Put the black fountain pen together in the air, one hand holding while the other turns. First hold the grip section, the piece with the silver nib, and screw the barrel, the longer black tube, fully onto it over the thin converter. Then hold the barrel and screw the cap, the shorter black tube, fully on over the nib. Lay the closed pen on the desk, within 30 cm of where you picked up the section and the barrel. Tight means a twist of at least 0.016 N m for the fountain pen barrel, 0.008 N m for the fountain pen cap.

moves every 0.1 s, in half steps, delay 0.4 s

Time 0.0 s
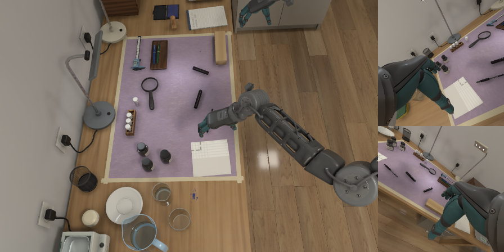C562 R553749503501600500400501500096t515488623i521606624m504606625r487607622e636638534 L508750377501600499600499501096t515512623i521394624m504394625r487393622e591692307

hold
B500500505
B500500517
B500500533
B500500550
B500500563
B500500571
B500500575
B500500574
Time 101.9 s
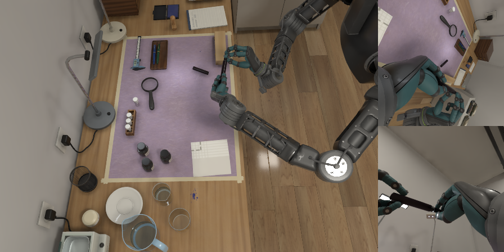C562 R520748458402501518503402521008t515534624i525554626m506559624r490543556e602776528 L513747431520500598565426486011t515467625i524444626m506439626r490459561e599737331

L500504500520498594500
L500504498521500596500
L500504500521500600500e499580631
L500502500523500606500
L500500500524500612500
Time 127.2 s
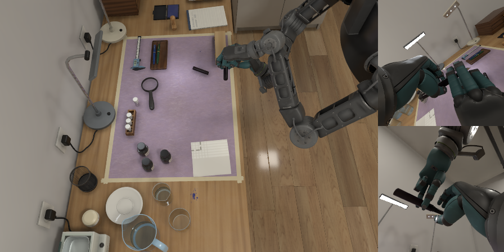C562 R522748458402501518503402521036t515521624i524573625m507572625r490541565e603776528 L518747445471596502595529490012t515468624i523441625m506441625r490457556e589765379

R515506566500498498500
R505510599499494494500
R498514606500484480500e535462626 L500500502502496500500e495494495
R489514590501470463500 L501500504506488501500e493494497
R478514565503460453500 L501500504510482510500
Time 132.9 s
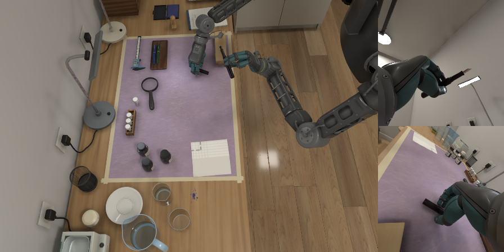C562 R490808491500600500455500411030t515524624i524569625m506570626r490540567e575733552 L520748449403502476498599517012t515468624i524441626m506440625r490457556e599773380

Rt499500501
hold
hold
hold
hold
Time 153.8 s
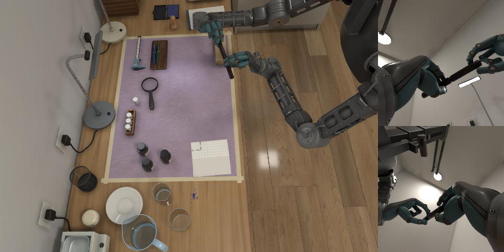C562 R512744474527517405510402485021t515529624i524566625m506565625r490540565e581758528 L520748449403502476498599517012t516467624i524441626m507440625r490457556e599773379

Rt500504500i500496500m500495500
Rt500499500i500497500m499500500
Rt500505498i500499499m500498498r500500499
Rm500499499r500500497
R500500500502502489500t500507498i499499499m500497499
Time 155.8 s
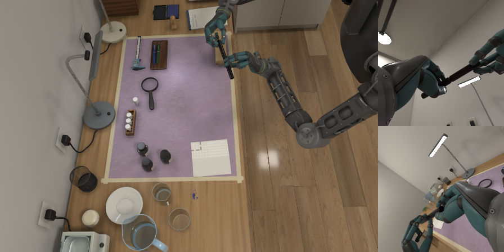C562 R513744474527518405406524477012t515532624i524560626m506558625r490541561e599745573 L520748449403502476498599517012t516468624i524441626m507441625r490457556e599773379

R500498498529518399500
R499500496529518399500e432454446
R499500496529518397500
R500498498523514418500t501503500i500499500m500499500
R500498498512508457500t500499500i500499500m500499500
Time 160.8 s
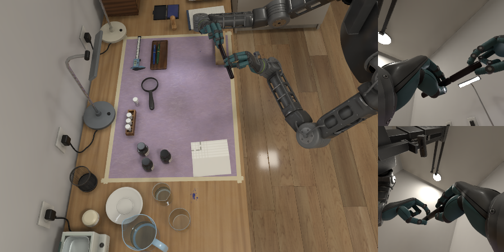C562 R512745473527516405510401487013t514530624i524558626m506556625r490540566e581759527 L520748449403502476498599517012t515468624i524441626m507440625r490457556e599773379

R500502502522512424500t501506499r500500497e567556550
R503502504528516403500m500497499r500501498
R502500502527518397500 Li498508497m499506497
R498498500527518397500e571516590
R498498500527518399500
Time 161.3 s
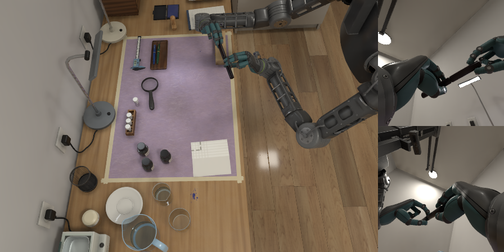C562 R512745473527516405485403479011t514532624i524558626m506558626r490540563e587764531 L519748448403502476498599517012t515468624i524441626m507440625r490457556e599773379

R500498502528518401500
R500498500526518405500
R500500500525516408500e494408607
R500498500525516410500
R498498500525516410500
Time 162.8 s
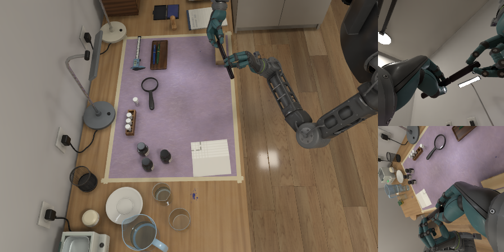C562 R512745473526515405478597510011t514531625i524558626m507557625r490541562e583729567 L520748449403502476498599517012t515468624i523441626m506441625r490457556e599773379

Rt500496500i500504500m500504500r500500501
Rt500493500i500510500m500509500
Rt501495499i500509499r500499502
R500500500500500500500t501499499i499505499r500499503
Rt501502500r500499503
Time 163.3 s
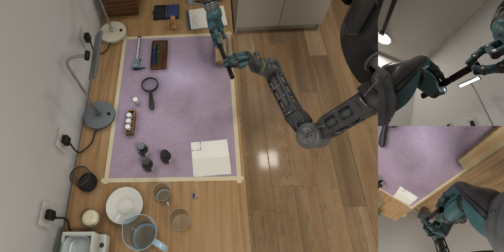C562 R513745473527516405510598519015t514529625i524559626m507559625r490541562e576724559 L520748449403502476498599517012t515468624i523441626m506441625r490457556e599773379

R500502500497498515500t501496500i500505500m500506500r500500502 Lt501486496
R498500500486492552500
R500500502476486584500t500496500r500500501
R503500504472484599500i500501500
R502500502471484601500
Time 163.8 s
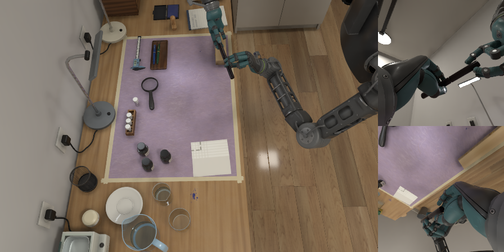C562 R512745473527516405503598517030t515524624i524570625m507570625r490540565e576724560 L520748449403502476498599517012t515468624i523441626m506441625r490457556e599773379

R500498500471484601500
R500500500471484601500e560552527
R500500502472486597500
R498502502473486593500
R498500500475486590500e539600460
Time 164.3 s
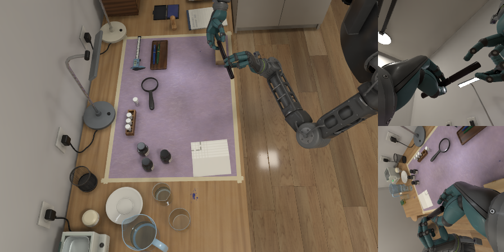C562 R513745473527515405433574493036t515521624i524572625m507572625r490540566e591734572 L520748449403502476498599517012t515468624i523441625m506441625r490457556e599773379

R498502500474486589500
R500502500474486589500
R500502500473484591500
R500502500472484595500
R500502498472484599500
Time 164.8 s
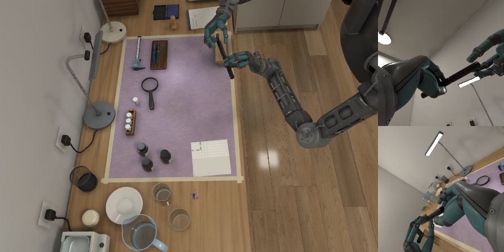C562 R512744473527516405404499473036t515521624i524572625m507572625r490540566e602754567 L520748449403502476498599517012t515468624i523441625m506441625r490457556e599773379

R500502498473484603500e450512400
R500500498471484603500
R498498500471484603500
R500500498473482603500
R500498498481486579500
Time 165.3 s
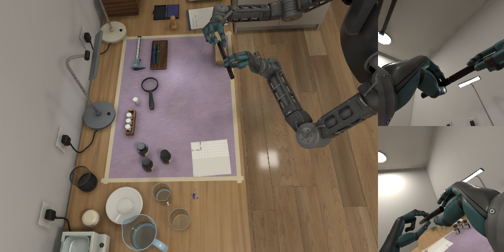C562 R513745473527516405442424471036t515521624i524572625m507572625r490540566e598770540 L520748449403502476498599517012t515468624i523441625m506441625r490457556e599773379

R500498498492492540500
hold
hold
R498498500500500500500
R498498500
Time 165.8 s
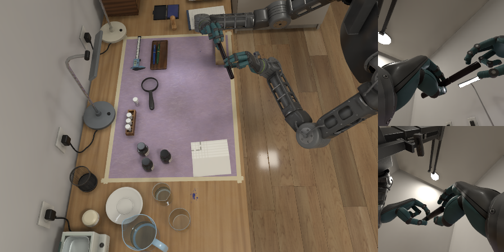C562 R512745473526515405510401487036t515521624i524572625m507572625r490540566e581759526 L519748449403502476497599517012t515468624i523441625m506441625r490457556e599773379

hold
Rt500506500i500495500m500495500
R498500500
R496500499502498500500m500495500
Rt500504500i500495500m500495500
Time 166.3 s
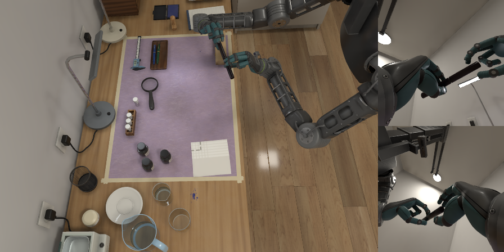C562 R513745473527515405510401487036t515521624i524572625m507572625r490540566e581759526 L520748449403502476498599517012t515468624i523441625m506441625r490457556e599773379

Rt500504500m500495500 Lt503485496i499507498
Rt500504500i500495500m500495500
R500500500t500504500i500495500m500495500
Rt500504500i500495500m500495500
Rt500504500i500495500m500494500
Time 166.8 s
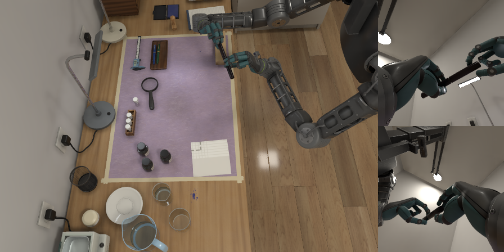C562 R512745473527516405510401487021t515529624i524565625m507564625r490540566e580758526 L520748449403502476498599517012t515468624i523441625m506441625r490457556e599773379

Rt499500500i500495500m500499500
Rt500502499i499499500m500498499
Rt500507498i499499499m499497498r500500498
R500500500502502491500t501507498r500500497
R500500500512508457500i500498499e540538529
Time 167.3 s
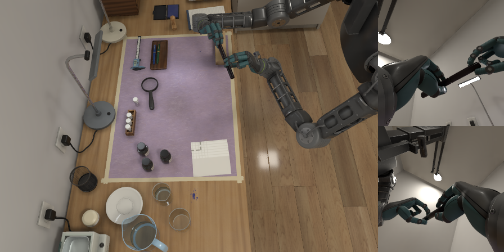C562 R512745473528516405510401487012t515531625i524558626m507559626r490540566e580758526 L520748449403502476498599517012t515468624i523441626m506441625r490457556e599773379

R500502500521512420500r500500497
R502502502528516401500r500501498
R500500502529518397500e581542580
R500498502529518399500
R500500502527518399500
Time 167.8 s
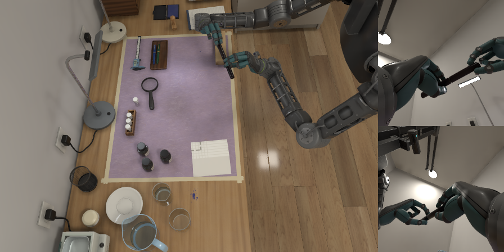C562 R512745473528516405483404479011t515533624i524559625m506559626r490540563e587764531 L520748449403502476498599517012t515468624i523441626m506441625r490457556e599773379

R500498500528518401500e534458612
R500498500526516405500
R500498500525516410500
R500500500525516410500
R502500498525516410500
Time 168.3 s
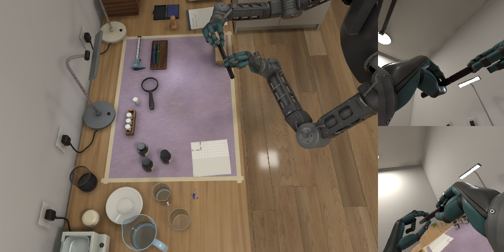C562 R512745473528516405415459468011t515533624i524559625m506559626r490541561e602766553 L520748449403502476498599517012t515468624i523441626m506441625r490457556e599773379

R500498500527516409500
R498498500526516405500
R498498498528516401500
R500500498529516399500e439438477
R500500498531516398500t499505499i499497499r500500499
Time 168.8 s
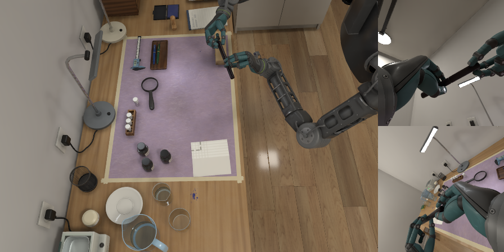C562 R512745473528516405410538480011t515533624i524559625m506559625r490541561e597743572 L520748449403502476498599517012t515468624i523441626m506441625r490457556e599773379

R500500498531516398500
R500500498529516399500
R500500498524514416500t500503500i500499500m500498500
R500500498513508453500t501501500i501500500m500499500r500500501
R502500498t501498500i500502500m500502500
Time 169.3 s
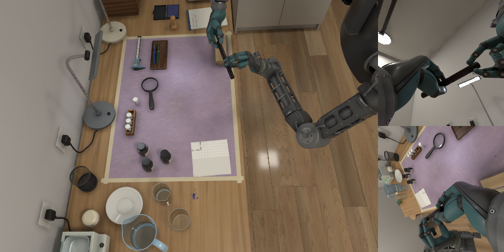C562 R512745473527516405480597510011t514532624i524558625m506559625r490541561e582729566 L520748449403502476498599517012t515468624i523441626m506441625r490457556e599773379

Rt501496500i500505500m500504500
Rt500494499i500507500m500508499r500500501
Rt500496499i500506500r500499503
Rt500499500m500503500r500499503
Rr500500503
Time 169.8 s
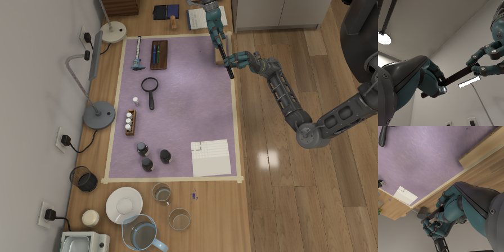C562 R512745473527515405510598519017t515529625i524562625m506562626r490541561e575725558 L520748449403502476498599517012t515468624i523441626m506441625r490457556e599773379

R500500500495496517500t500495500i500506500m500505500r500500502
R498500502484490554500e532512541
R499500504476486586500
R501500504470484599500
R502500500471484601500
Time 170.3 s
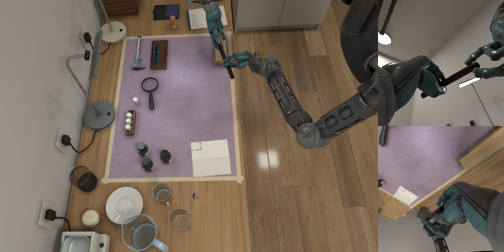C562 R512745473528515405506598518026t515526625i524567625m506567625r490540565e576725559 L520748449403502476498599517012t515468624i523441626m506441625r490457556e599773379

R502500500469484602500
R500500502471486601500
R500500502472486597500e553562508 Li499508497m500505498
R500500500473486593500
R498500500473486591500
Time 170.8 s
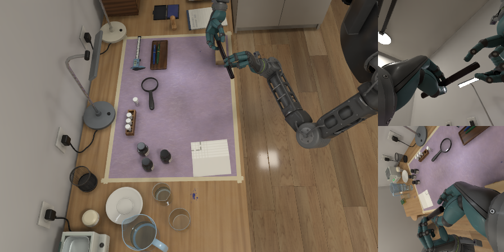C562 R512745473528515405432572491035t515522624i524572625m506572625r490540566e590735571 L520748449403502476498599517012t515468624i523441626m506441625r490457556e599773379

R498502500472486589500
R500502500472486589500
R500502500473484591500
R500502500472484595500
R500502498470484599500
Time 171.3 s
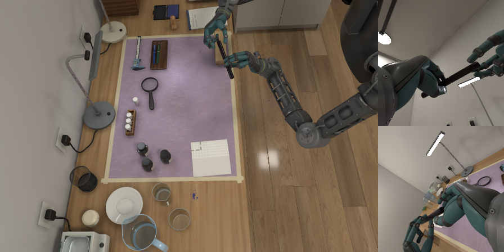C562 R512745473528516405404497472035t515522624i524572625m506572625r490540566e601755566 L520748449403502476498599517012t515468624i524441626m506440625r490457556e599773379

R500502498471484601500
R500500498471484603500
R498500498471484603500
R500498498473482601500
R500498498482486575500
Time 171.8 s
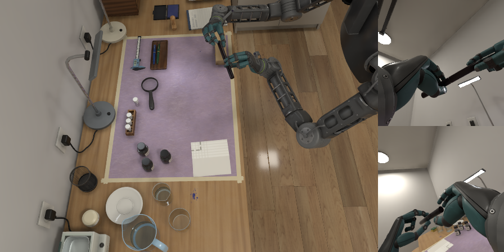C562 R512745473527515405444422472035t515522624i524572625m506572625r490540566e597769539 L520748449403502476498599517012t515468624i524441626m506440625r490457556e599773379

R500498500491492536500
R500500502500498510500
hold
R500498500
hold
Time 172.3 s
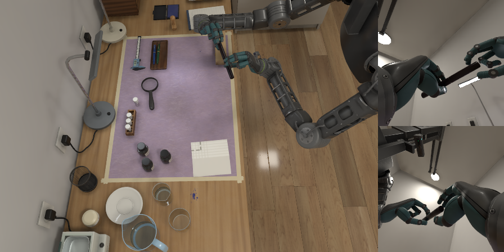C562 R512745473528514405510401488035t515522624i524572625m506572625r490540566e581758525 L519748449403502476498599517012t515468624i524441626m506440625r490457556e599773379

hold
Rt500505500i500495500m500495500
R500500498
R500500498i500495500
Rt500503500i500495500m500495500
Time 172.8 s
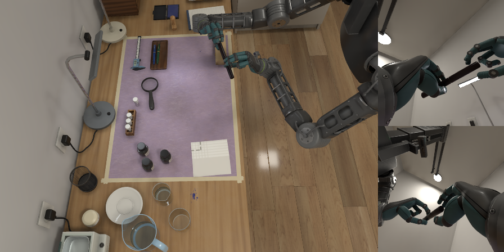C562 R512745473528515405510401487035t515522624i524572625m506572625r490540566e580758525 L520748449403502476498599517012t515468624i524441626m506440625r490457556e599773379

Rt500503500i500495500
Rt500503500i500495500m500495500
Rt500504500i500495500m500495500
Rt500504500i500495500m500495500
Rt500504500i500495500m500495500
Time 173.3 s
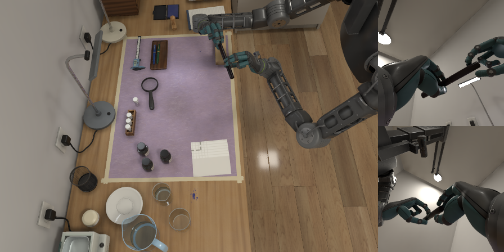C562 R512745473528516405510401487022t515527624i524564625m506564625r490540566e580758525 L520748449403502476498599517012t515468624i524441626m506440625r490457556e599773379

Rt500504500m500495500
Rt500499500i499500500m500495500
Rt500502499i499498499m500500499
Rt500506499i499496499m500499499r500500499
R500500500503500493500m500500499r500500497e506504511
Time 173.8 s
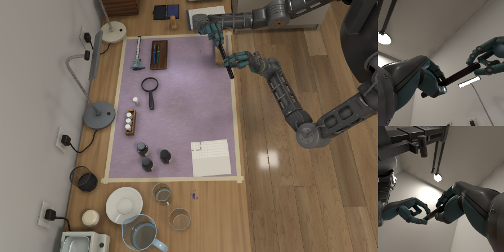C562 R512745473528516405510401487012t515531625i525559626m506558625r490540566e580758525 L520748449403502476498599517012t515468624i524441626m506440625r490457556e599773379

R500500500512506459500e536536530
R500502500524514422500r500500497
R502504502528518401500m500498499r500501498
R502500502528518395500r500501498e585542579
R500498500528518395500
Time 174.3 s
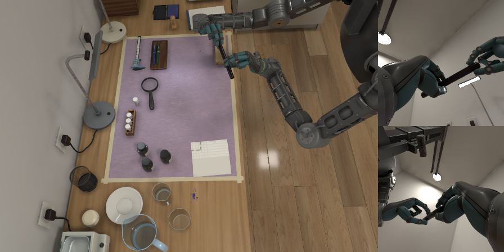C562 R512745473528516405501401483011t514532625i524558626m506557625r490540563e583760528 L519748449403502476498599517012t515468624i524441626m506440625r490457556e599773379

R500498500529518397500
R500500500528518401500
R500498500527516407500e512432614
R500498500526516411500
R500498500526516411500
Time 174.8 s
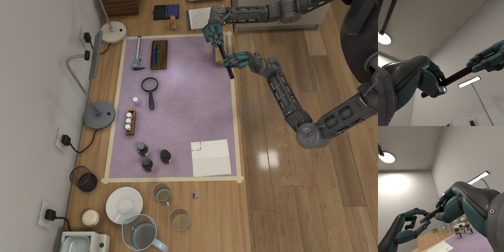C562 R512745473528516405423445468011t514532625i524558626m506557625r490541561e601768548 L520748449403502476498599517012t515468624i524441626m506440625r490457556e599773379

R500500498526516411500
R500498498525516410500t502505499
R500498498526516405500
R500498498528516401500
R500500498529516397500
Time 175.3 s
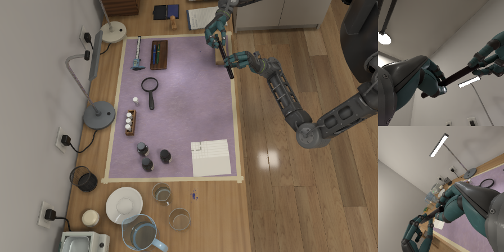C562 R513745473528516405406522476011t514532625i524558626m506557625r490541561e599748571 L520748449403502476498598517012t515468624i524441626m506440625r490457556e599773379

R500500498530518394500
R500500498532516394500e430450446
R499498496531516396500
R499498496528514405500
R501498496519510439500
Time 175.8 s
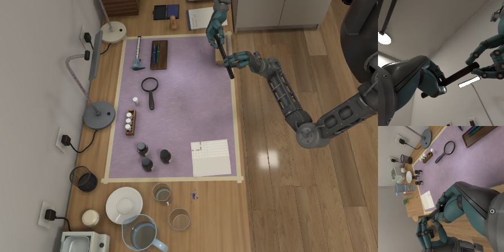C562 R513745473527515405455589501011t514532625i524558626m506558625r490541561e586732568 L520748449403502476498599517012t515468624i524441626m506440625r490457556e599773379

Rt503505498i499500500
R502500500499500496500
hold
hold
Rt501502500m500498500
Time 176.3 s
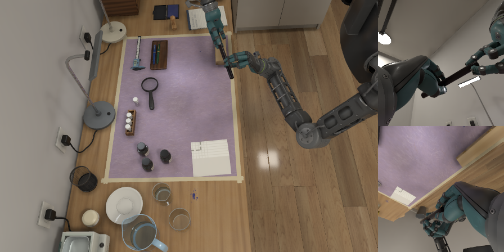C562 R512745472527517405517596522011t514532625i524556625m506559626r490541561e574725557 L520748448403502476498599517012t515467624i524441626m506440625r490457556e599773379

Rt499500500m500501500
Rt500498500i500502500m500502500
Rt500496500i500505500m500505500
Rt501490500i501515500m500511500r500500502
Rt501493500i500512500r500499503
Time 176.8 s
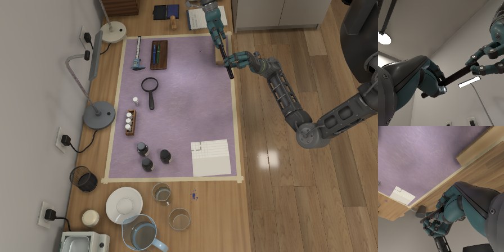C562 R513745473528516405517596521013t514531624i523557626m506560626r490541561e574725556 L520748449403502476498598517012t515467624i524441626m506440625r490457556e599773379

Rt501496500i500508500m500506499r500499504
hold
Rt500501500r500500502
Rt499500500i500501500
R498498509t500488500i500513500m500512500r500500501
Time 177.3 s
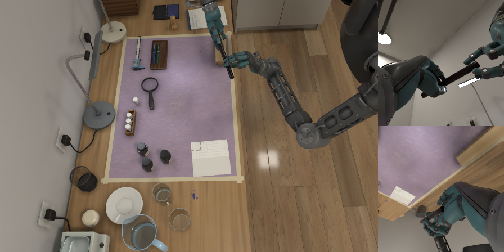C562 R513745472528516405517596521033t515523624i523570626m506571625r490540564e574725556 L520748449403502476498599517012t515467624i524441626m506440625r490457556e599773379

R496496523t500486500i500514500m500514500
R499492547m500511500
R503490569
R510488582 L500500500501502496500
R516486584e532486547 L500498500502506487500
R522486581 L495500497503512473500
R524486581 L490502492504518458500
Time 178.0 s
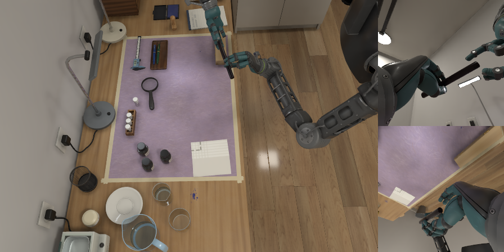C562 R512744479527516405517596521059t515510624i523584626m506584625r490540566e576724560 L520748449403502476498599517012t515467624i524441626m506440625r490457556e599773379

R524488569 L484508491505524450500
R518490550 L478514490502524449500e506494460
R509496527 L469522490500524447500e499488464
L463528489500524447500e492484467
R500500502 L459534488500524447500e486480470
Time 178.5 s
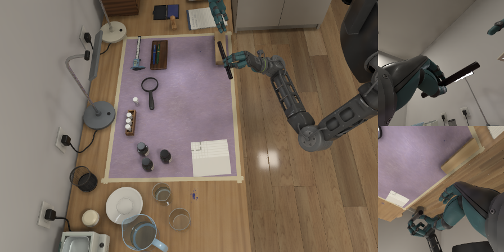C562 R517740499527516405517596521060t515509624i523584626m506584625r490540566e585722571 L518749448404523485521596518012t515467624i524441626m506440625r490457556e602773373

L455540488498522445500
L451546489494522446500
L449552490494522446500
L449558488492522447500
L447560490491522445500e453456497
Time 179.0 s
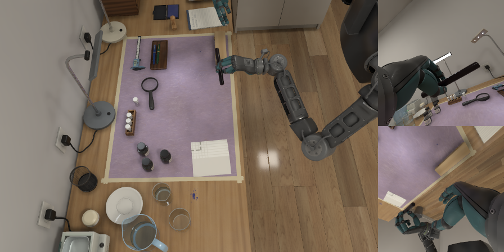C562 R519739504528515405517596521060t515509624i523584626m506584625r490540566e587721573 L511758446423564504564576510012t515467624i524441626m506440625r490457556e599769366

L447562492487520445500
L447564492487520445500
L452572493487520452500
L454580493486520460500
L458592494489516474500
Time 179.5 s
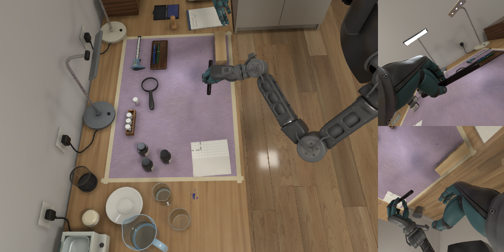C562 R519739504528515405517596521060t515509624i523584626m506584625r490540566e587721573 L499773443462592509592539491012t515467624i524441626m506440625r490457556e589760364

L464602495495508487500
L476592494
L491562496500500500500
L498528498t503485495
L498510500
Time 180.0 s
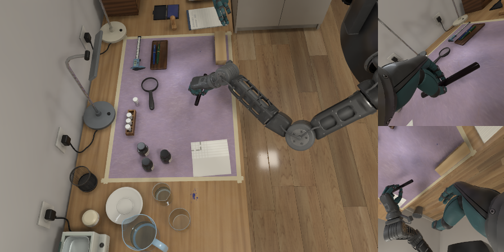C562 R519739504528515405517596521060t515509624i523584626m506584625r490540566e587721573 L488793441496600501596504474012t515467624i524441626m506440625r490457556e581754374

hold
L500500500
hold
hold
L500504500
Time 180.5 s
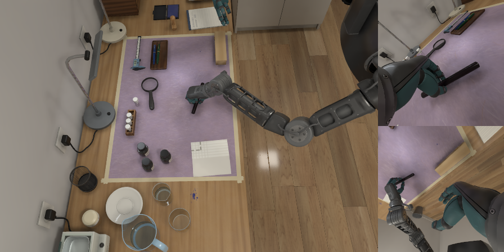C562 R519739504528515405517596521060t515509624i523584626m506584625r490540566e587721573 L486804441497600501596504473012t516467624i524440626m506440625r490457556e582756376

L500508500
L500512500
L500510500
L500510500
L500508502
L500508502
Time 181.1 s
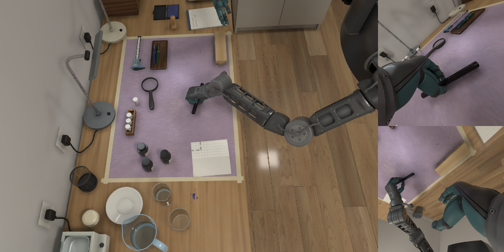C562 R519739504528515405517596521060t515509624i523584626m506584625r490540566e587721573 L486805441497600501596504474012t516467624i524440626m506440625r490457556e582757376

L500506500t501485495
L500500500
hold
hold
hold
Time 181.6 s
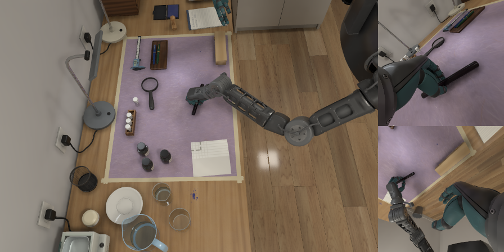C562 R519739504528515405517596521060t515509624i523584626m506584625r490540566e587721573 L486807441496600501596504473012t516467624i524440626m506440625r490457556e582757377

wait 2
Lt501488496i499507498m500505498
Lt501495498i499503499m500502499
Lt500501500i500499500m500499500
Lt500503500i500497500m500497500
Lt500504500i500495500m500495500
Lt500508500i500490499m500491499r500501504
Lt500509501i500493500m500493500r500502506
